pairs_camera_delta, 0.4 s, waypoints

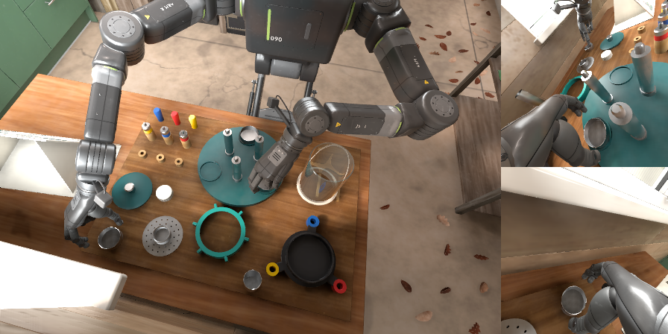R -382 165 688, 15 65 75, -83 49 -25, 75, tips 15 2 124, 24 92 126, 6 92 125, -10 40 66, -21 39 60. L 46 28 748, 0 46 89, 76 -58 30, 73, tips 15 -2 124, 24 -91 125, 6 -91 125, -10 -40 66, -22 -39 60. Base. Camera 755, 1 -45 -89

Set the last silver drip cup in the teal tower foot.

R: position x=+0 y=+0 z=+0 grip=+1 index index_x=+0 index_y=+0 index_z=+0 middle middle_x=+0 middle_y=-1 middle_z=+0 little little_x=+0 little_y=+0 little_z=+0 | L: position x=+0 y=-3 z=-8 rotation rx=+0.0 ry=+0.1 rz=+0.0 grip=-1 thumb thumb_x=+0 thumb_y=+0 thumb_z=+0 index index_x=+0 index_y=+0 index_z=+0 middle middle_x=+0 middle_y=+0 middle_z=+0 ring ring_x=+0 ring_y=+0 ring_z=+0 little little_x=+0 little_y=+0 little_z=+0
